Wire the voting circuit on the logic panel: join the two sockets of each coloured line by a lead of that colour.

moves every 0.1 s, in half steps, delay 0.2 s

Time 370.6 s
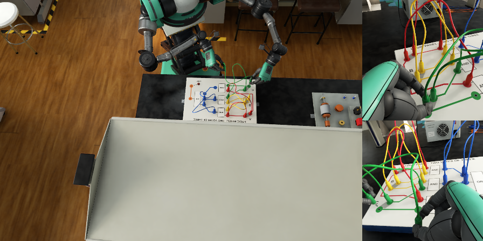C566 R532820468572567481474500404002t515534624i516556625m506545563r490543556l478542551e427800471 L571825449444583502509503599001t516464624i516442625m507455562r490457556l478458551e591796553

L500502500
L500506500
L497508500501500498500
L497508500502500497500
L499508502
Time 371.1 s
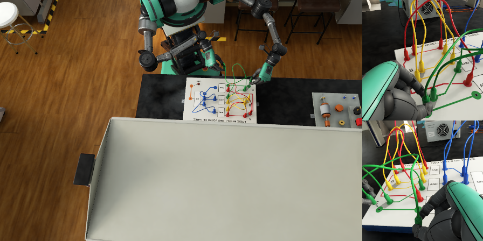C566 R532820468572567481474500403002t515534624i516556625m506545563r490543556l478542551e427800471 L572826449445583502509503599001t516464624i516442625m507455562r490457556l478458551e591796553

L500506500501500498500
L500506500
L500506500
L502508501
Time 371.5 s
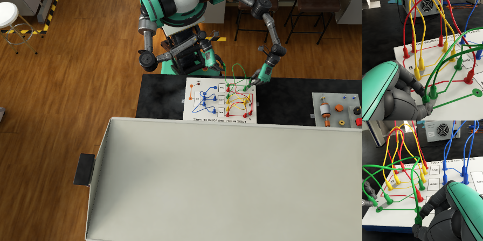C566 R532820468572567481474500403002t515534624i516556625m506545563r490543556l478542551e427800471 L571828449446584504510502600001t516464624i516442625m507455562r490457556l478458551e591796553

L499506502
L499504502
L500504500
L500506500
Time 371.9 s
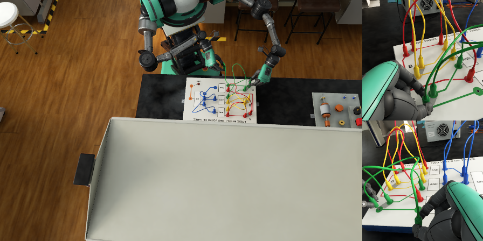C566 R532820468572567481474500403002t515534624i516556625m506545563r490543556l478542551e427800471 L571829449446584504510502600001t516464624i516442625m507455562r490457556l478458551e591797553

L500506500
L500506500
hold
hold
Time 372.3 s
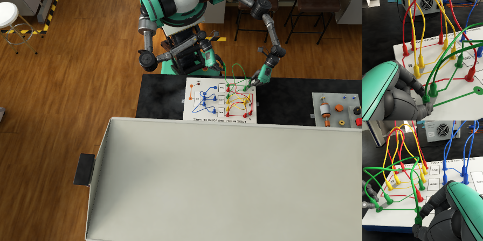C566 R532820468572567481474500403002t515534624i516556625m506545563r490543556l478542551e427800471 L571830449446584503510502600001t516464624i516442625m507455562r490457556l478458551e590797553

hold
Lt502474489i505525488m500500501
Lt503465482i507533481
Lt503465482i507534481
L500506503
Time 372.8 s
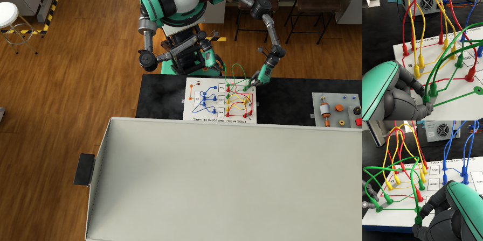C566 R532820468572567481474500403002t515534624i516556625m506545563r490543556l478542551e427800471 L571830449446584503510502600000t517464624i516443625m507455563r490457556l478458551e590798553

L500508503i507534480
L500512500
L500514500
L500514500
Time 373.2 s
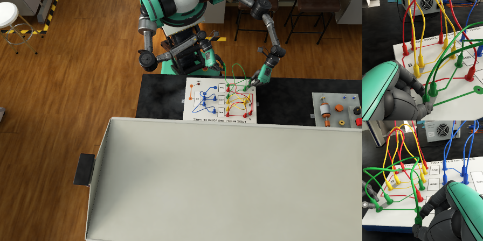C566 R532820468572567481474500403002t515534624i516556625m506545563r490543556l478542551e427800471 L571830449446584503510502600000t517463624i516442625m507455563r490457556l478458551e590798553

L502512501
R500500500 L502514501
L502516501
L501520498
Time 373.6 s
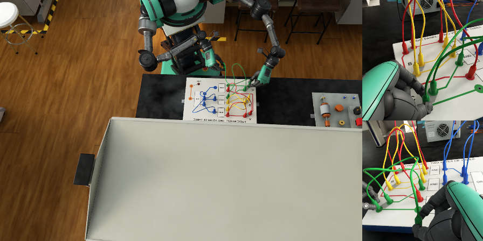C566 R532820468572567481474500403002t515534624i516556625m506545563r490543556l478542551e427800471 L571832449446584503510502600000t517463624i516442625m507455563r490457556l478458551e590798553

L503522500
L502524501
L502526501503500500500
L502526501
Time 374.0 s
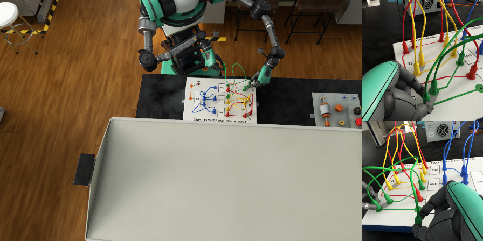C566 R532820468572567481474500403002t515534624i516556625m506545563r490543556l478542551e427800471 L572832449446584503510503600000t518463624i516442625m507455563r490457556l478458551e590799553

hold
hold
L500508500
L500498500t500473488i505527487
L501496498t500491497i502510497
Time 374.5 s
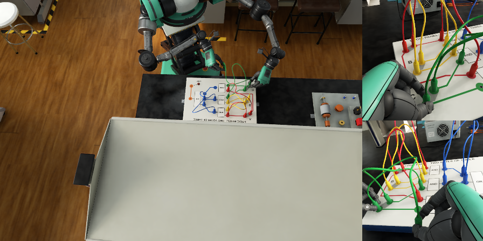C566 R532820468572567481474500403002t515534624i516556625m506545563r490543556l478542551e427800471 L572833449445584503510503600000t518463624i516443625m507455563r490457556l478458551e590799553

L500498500t501500500i500499500
Lt501501500i500499500
Lt500501499i499498499
Lt500501499i500498499
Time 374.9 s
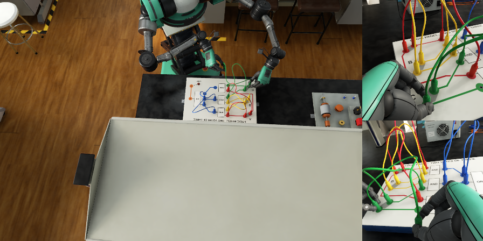C566 R532820468572567481474500403002t515534624i516556625m506545563r490543556l478542551e427800471 L572833449446584504510502600002t518465624i517442625m507455563r490457556l478458551e590799553

Lt500506500i500495500m500501502r500501501l500501501
Lt498507500i499494500m500500502r500501504l500500503
Lt498505501i499496501m500502505l500501504
Lm500501507r500501507l501502506
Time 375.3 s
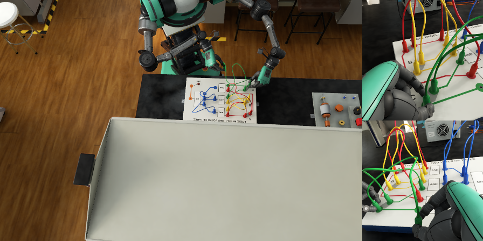C566 R532820468572567481474500403002t515534624i516556625m506545563r490543556l478542551e427800471 L572833449446584504509502600006t518468624i516438625m507455564r490458556l478458551e590799553

R498500499 L501498498t499500500
R496498489502502501500 L508494499m500500505r500501505l501500502
R495494478503506502500 L516488500r500500502l500500502
R497486465505510507500 L524482499
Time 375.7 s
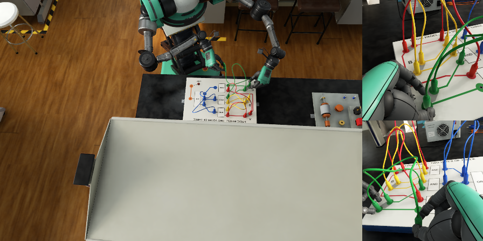C566 R532820468572567481474500403002t515534624i516556625m506545563r490543556l478542551e427800471 L572833449446584504509502600012t516473625i515434626m507457571r490459563l478460557e590799553

R502480456504514511500 L530478498500498503500m499500501r500500501
R509482456508518516500 L528476497499496507500l501501501
R513488461510520520500 L524476496500492513500
R514496466508518522500e554476499 L519478495501486518500
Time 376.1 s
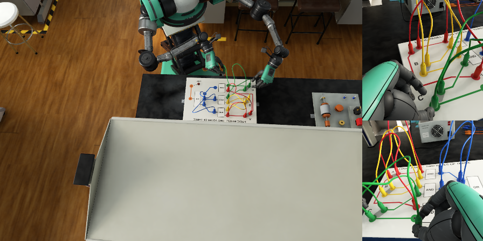C566 R531818461567571478467502405002t515534624i516556625m506545563r490543556l478542551e428799471 L576830448445584504509501600012t516472624i515434626m506457573r490460566l478460559e589797551

R518504468505516519500e550480501 L516478492501484521500
R520520475503512512500e539494505 L513480493501484524500
R521534483e526508505 L511482493501484521500
R517534491e516512505 L509486495500488516500
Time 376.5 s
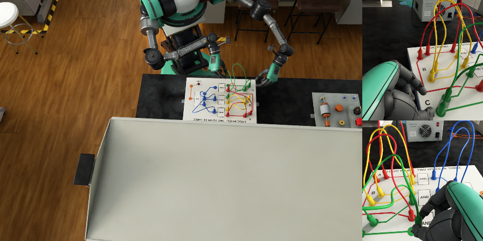C566 R534818453553581475455502411002t515534624i516556625m506545563r490543556l478542551e439794471 L580825447435576499500502600012t516472624i515434626m506457574r490460566l479461560e589797551

R514528496e509510505 L505490497501492511500
R507514498e505504504
hold
hold
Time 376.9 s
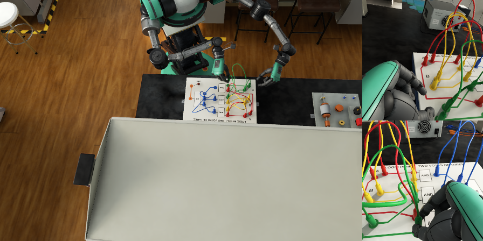C566 R537824450551582474453501412002t515534624i516556625m506545563r490543556l478542551e443796472 L582821445427568493491501600012t516472624i515434626m506457574r490460566l479461560e589797551

R500498500 L500498500
hold
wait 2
R500498500
hold
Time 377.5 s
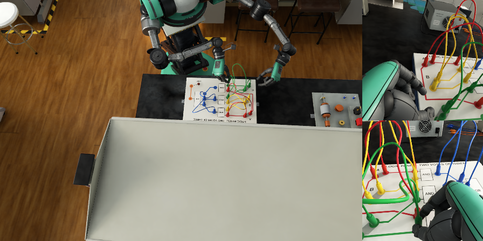C566 R538825450551582474453501412002t515534624i516556625m506545563r490543556l478542551e443796472 L582821445426567493491500600012t516472624i515434626m506457574r490460566l479461560e589797551

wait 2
R499500502499500502500
R500504500496500502500
R500506500494500501500
R500508500494500501500
R500508500496500502500
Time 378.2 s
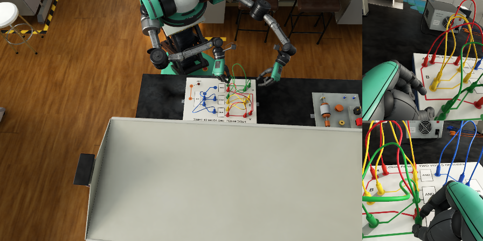C566 R538825450550582472453499412002t515534624i516556625m506545563r490543556l478542551e443796472 L582821445426567493491500600012t516472624i515434626m506457574r490460566l479461560e589797551

R500508500
R499506502
R499506502
R499506502
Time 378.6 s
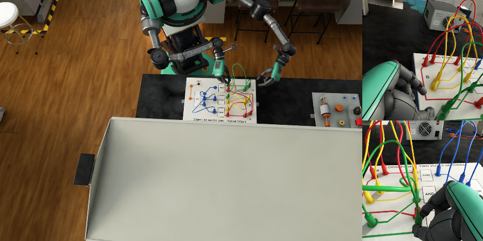C566 R538827449549582471453497412002t515534624i516556625m506545563r490543556l478542551e444797472 L582821445426567493491500600012t516472624i515434626m506457574r490460566l479461560e589797551

R500506500
R500506500
R500506500
R500506500
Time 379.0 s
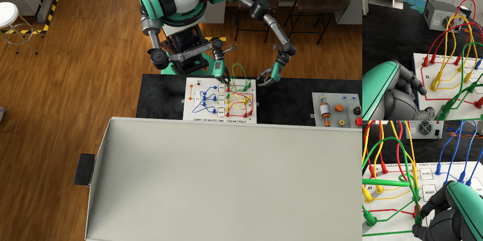C566 R538828449549582471453497412002t515534624i516556625m506545563r490543556l478542551e444798472 L582821445426567493491500600012t516472624i515434626m506457574r490460566l479461560e589797551

R499506502
hold
hold
R500504500
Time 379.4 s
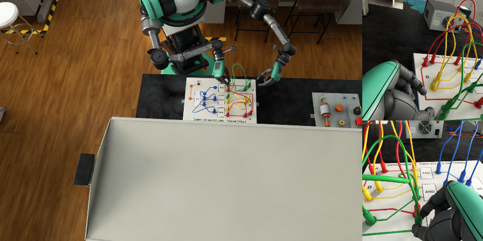C566 R538829450550582470453497412001t516534624i516556625m506545563r490543556l478542551e443798473 L582821445426567493491500600012t516472624i515434626m506457574r490460566l479461560e589797551

hold
hold
Rt503527488i505475488m500500501r500500501l500499501
R500504500t504536481i507466480
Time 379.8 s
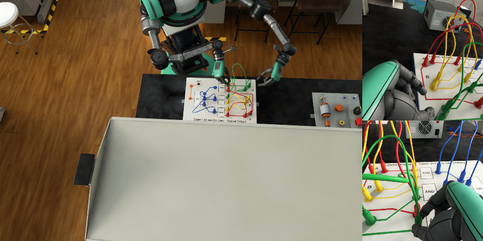C566 R538829450550582470453497412001t516534624i516556625m506545563r490543556l478542551e443798473 L582821445426567493491500600012t516472624i515434626m506457574r490460566l479461560e589797551

R500506500t504537481i507465480
Ri508465479m500500499r500501499l501500500
R500508500i507464479
R500512500
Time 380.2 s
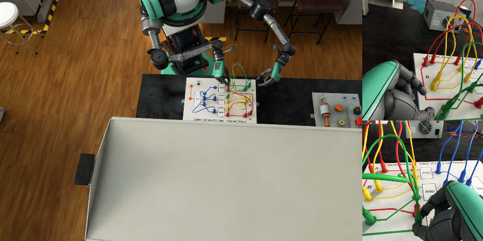C566 R538829450550582470453497412000t516536624i516556626m506545564r490542557l478541552e443798473 L582821445426567493491500600012t516472624i515434626m506457574r490460566l479461560e589797551

R500514500
R500516500
R500514500
R499514502
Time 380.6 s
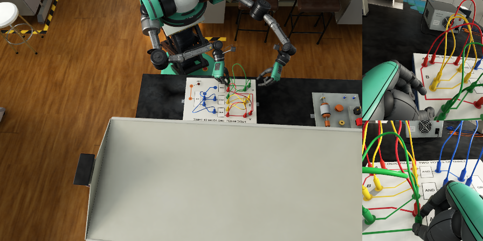C566 R538831449550582470453497412000t516536624i516556626m506545563r490543556l478541551e443799473 L582821445426567493491500600012t516472624i515434626m506457574r490460566l479461560e589797551

R499516502
R499520502
R500522500
R500524500
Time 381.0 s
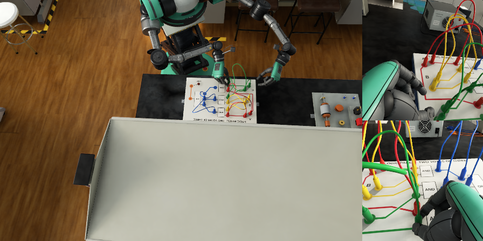C566 R538831450550581470453497412000t517536624i517556626m506545563r490543556l478541551e443800473 L582821445426567493491500600012t516472624i515434626m506457574r490460566l479461560e589797551

R499526502 L500500497
R499528502t503535482i507463478
R500528500
hold
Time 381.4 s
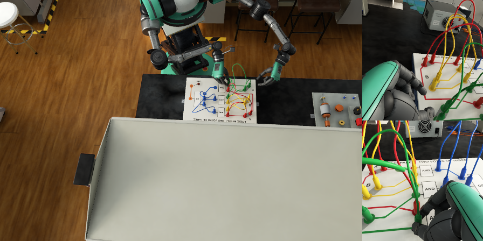C566 R537832450551581469453496412000t518536623i517557626m506545563r490543556l478541551e443800473 L582821445426567493491500600012t516472624i515434626m506457574r490460566l479461560e589797551

R500526500
hold
hold
R500508500
R500498500t501527488i505471485e502492497
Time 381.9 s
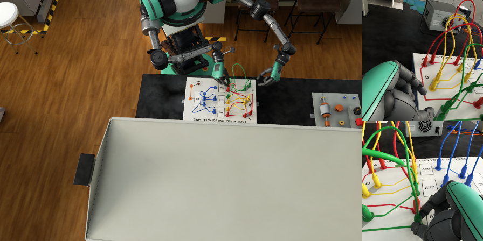C566 R537833450550581470453496412000t519536623i517556626m506545563r490543556l478541551e443801473 L582821445426567493491500600012t516472624i515434626m506457574r490460566l479461560e589797551

R500498500t500510497i501489496
R499498502t501500500i500501500
Rt501499500
Rt501499500i501501500
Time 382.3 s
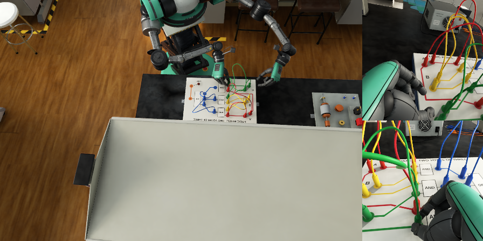C566 R537833450550582470453497412001t518535624i516557626m506545563r490543556l478541551e443800473 L582821445426567493491500600012t516472624i515434626m506457574r490460566l479461560e589797551

Rt500498499i500501499
Rt499495499i499506499m500500502r500499501l500499501
Rt498493500i499508499r500500503l500499504
Rt498496501i499506500m500499507r500498506l500499503
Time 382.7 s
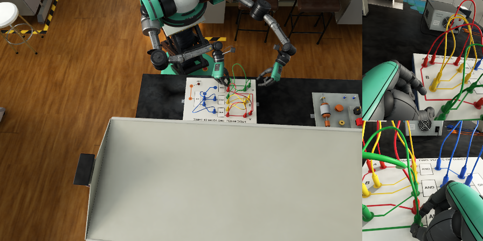C566 R537833450549582471453497412005t519533624i517560626m506545563r490543556l478541551e443800473 L582821445426567493491500600012t516472624i515434626m506457574r490460566l479461560e589797551

Rt498499501i499502500m500497506r500499503l501499506
R499498502m500499507r500498504 L500500503
R488490506t499500500m500500505r500498504l501499504 L504500508
R476480511t499500500l500500502 L507500513498502499500
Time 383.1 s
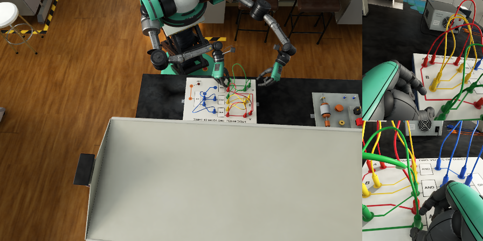C566 R537833450549582471453497412012t516528624i515567625m506543569r490541561l478540557e443800473 L582821445426567493491500600012t516472624i515434626m506457574r490460566l479461560e589797551

R462468513500498500500m500500502r500500502 L511500521497506498500
R451458510500494500500m500500501r500501502 L512500530498508496500e511494519
R441442494502488501500 L516500538498510496500e514494524
R431426481503482502500t500496500i500503500 L521500545497512495500t499503500i499497500
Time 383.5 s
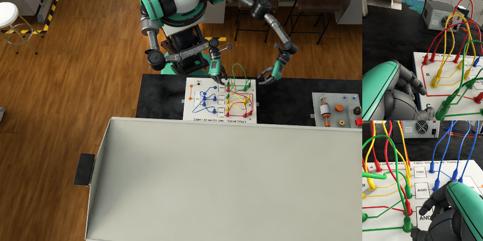C566 R531828452550582471454497411012t515528624i515566625m506543573r490540565l478539559e439799472 L584821448427568494494502600012t516472624i515434626m506457574r490460566l479461560e590798553

R422418477503480502500t500495500i500504500e400458495 L522504553496516492500t499505500i499496500
R416410477502478504500 L519504560496518492500i500496500
R413408485502478504500 L505506565496520492500
R413408495502480501500 L490510568495520491500
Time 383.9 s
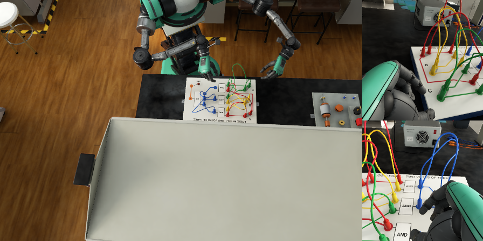C566 R517812449552583479465498406017t515524624i515569625m506543574r490540566l478539559e422792470 L588822459430572499503504600017t515476624i515431626m506457574r490460566l479461560e594797559

R412410505502484501500 L470514563495522491500
R410412511502486501500e413462536 L457514558495522491500
R410412513502488501500e417462541 L449514552496520492500
R411412516502488501500e423464546 L446516549496520492500
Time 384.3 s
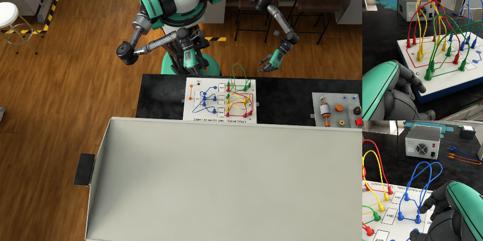C566 R498793449553584486478498402019t515523624i515570625m506543574r490540566l478539559e401784474 L585824472436577507518507598019t515477624i515430626m506457574r490460566l479461560e597799570

R411412519503490502500e434472545 L446516546496520492500
R411412522502492501500 L448516540496518492500
R413412523502494501500 L451512533496516492500
R413416523502494501500 L454512530498516493500
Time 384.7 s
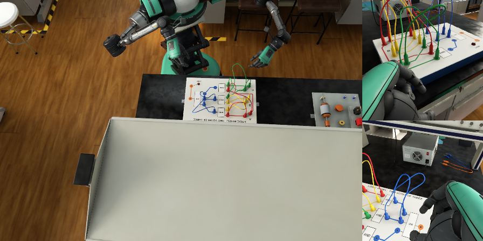C566 R479775453553584491486499401019t515523624i515570625m506543574r490540566l478539559e384777483 L574827483443581513533508594019t515477624i515430626m506457574r490460566l479461560e599800579

R423424521 L463508524497512495500e503494515
R434436519502498501500 L470508519498510496500e503494512
R452452513502498501500 L478506515498508496500
R467468510 L483504512500506497500
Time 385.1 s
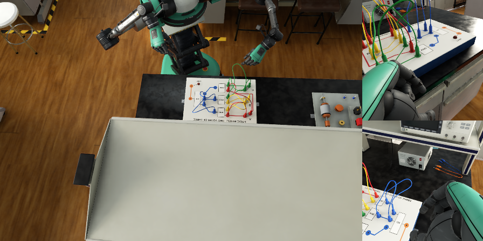C566 R462758459553584493489499401019t515523624i515570625m506543574r490540566l478539559e375774492 L565830488448584516542509590019t515477624i515430626m506457574r490460566l479461560e599799584

R483482505 L491502505
hold
hold
L500500500
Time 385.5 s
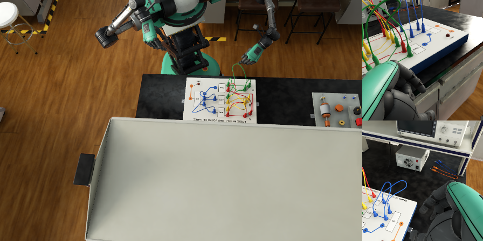C566 R456752460553584494490499401019t515523624i515570625m506543574r490540566l478539559e373773494 L562831490451585517545508589019t515477624i515430626m506457574r490460566l479461560e600799585

hold
hold
R500502500
hold
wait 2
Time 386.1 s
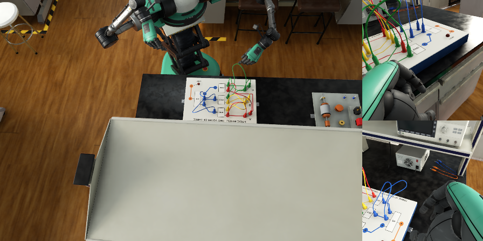C566 R456753460553585494490500401019t515523624i515570625m506543574r490540566l478539559e374773494 L562831490450585518545508589019t515477624i515430626m506457574r490460566l479461560e600799585

B499499500
B497497501
B494493502
B491490503
B487486504
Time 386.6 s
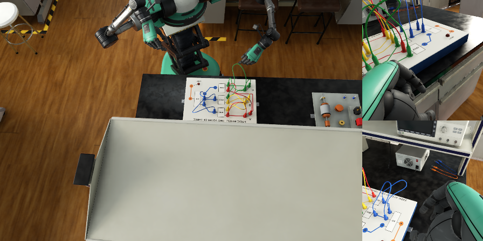C566 R456753460553585494490500401019t515523624i515570625m506543574r490540566l478539559e373773494 L562831491450585518545508589019t515477624i515430626m506457574r490460566l479461560e599799585

B483482506
B480478507
B478476508
B476473508
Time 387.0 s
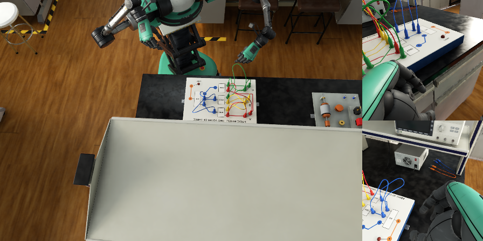C566 R451753462553585495491500400019t515523624i515570625m506543574r490540566l478539559e367773495 L556831494450585517544508589019t515477624i515430626m506457574r490460566l479461560e592799589

B473470509
B470467510
B467464511
B465462512
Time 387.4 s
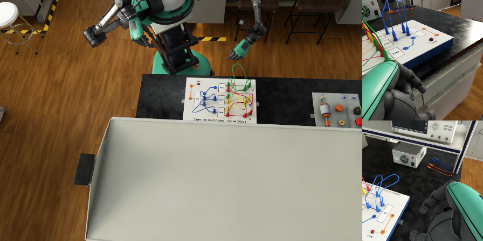C566 R439753466553585496494500400019t515523624i515570625m506543574r490540566l478539559e354773497 L543831500450585516542508590019t515477624i515430626m506457574r490460566l479461560e577799596

B464460512
B463458513
B461457513
B460456514
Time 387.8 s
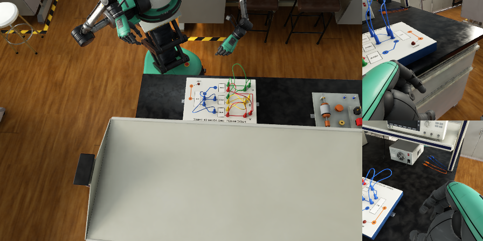C566 R422753472553585498497499400019t515523624i515570625m506543574r490540566l478539559e337773500 L525831509449585514539508592019t515477624i515430626m506457574r490460566l479461560e556799606

B459455514
B459454514
B458453514
B458453514
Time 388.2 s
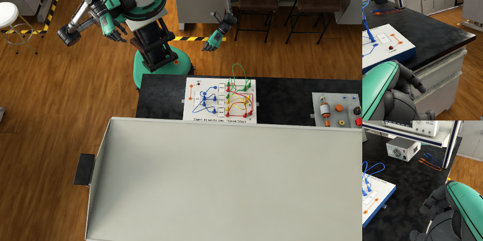C566 R403753477553585500501499400019t515523624i515570625m506543574r490540566l478539559e317773501 L505831519449585512535508593019t515477624i515430626m506457574r490460566l479461560e531799616

B458454514
B459455514
B460456514
B461457514
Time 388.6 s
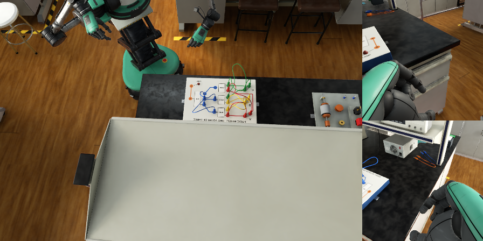C566 R382753482553585502505500400019t515523624i515570625m506543574r490540566l478539559e295773503 L482831527448585510531508595019t515477624i515430626m506457574r490460566l479461560e505799626

B463458513
B464459512
B466462511
B467464511
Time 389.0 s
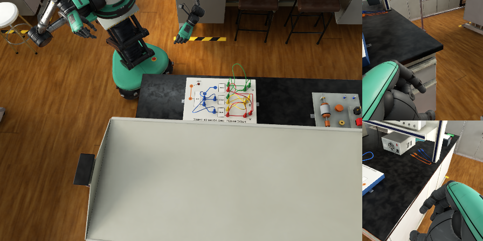C566 R362753485553585504509499400019t515523624i515570625m506543574r490540566l478539559e275773503 L460831535448585508528508596019t515477624i515430626m506457574r490460566l479461560e479799635

B470467510
B472469510
B475473509
B477475508
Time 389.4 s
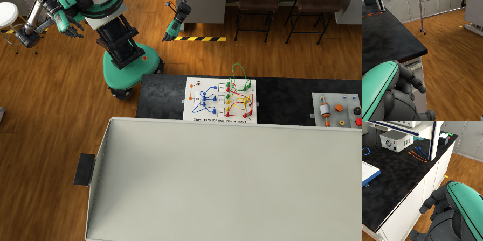C566 R346753488553585506512499401019t515523624i515570625m506543574r490540566l478539559e257773502 L442831541448585506525508597019t515477624i515430626m506457574r490460566l479461560e458799641

B481479506
B484482505
B487486504
B490489504
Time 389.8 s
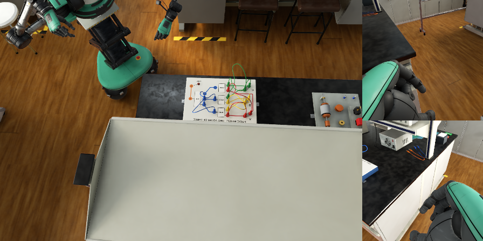C566 R334753489553584507515499401019t515523624i515570625m506543574r490540566l478539559e246773502 L429831544448585505522508597019t515477624i515430626m506457574r490460566l479461560e443799645

B493493503
B497496501
hold
B503497501
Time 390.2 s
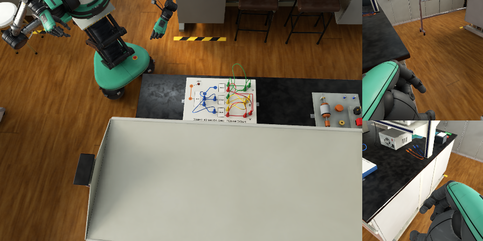C566 R329753490553584508516500401019t515523624i515570625m506543574r490540566l478539559e240773501 L423831546448585504521508597019t515477624i515430626m506457574r490460566l479461560e436799647

B506494502
B509490502
B512488503
B515485504
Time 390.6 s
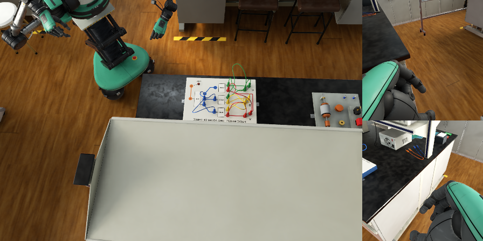C566 R329752489553585508516499401019t515523624i515570625m506543574r490540566l478539559e240773499 L424831545447585504521508597019t515477624i515430626m506457574r490460566l479461560e435799645

B517482505
B519479505
B522477506
B525474506
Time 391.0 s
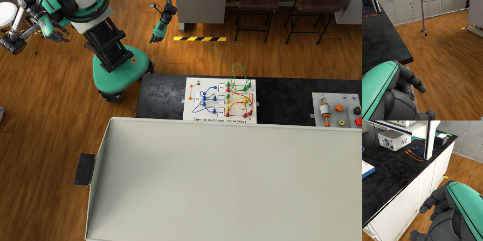C566 R330753480553585509517499401019t515523624i515570625m506543574r490540566l478539559e240773490 L423831537447585503520508598019t515477624i515430626m506457574r490460566l479461560e434799638

B528472507
B530469508
B532467509
B534465509
